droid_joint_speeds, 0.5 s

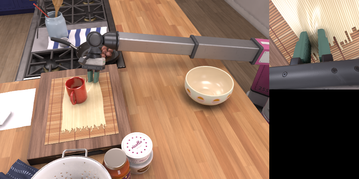R joints 47 101 322 344 28 -91 111, 829 -829 68, 45 21 -87, 42 -91 0, 17. Camera 1426 -164 792, -60 -43 -67, -57 82 -2

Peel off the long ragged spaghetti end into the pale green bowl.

[0.00, 0.00, 0.000, 0.000, 0.01, 0.00, 0.00, 0.98]
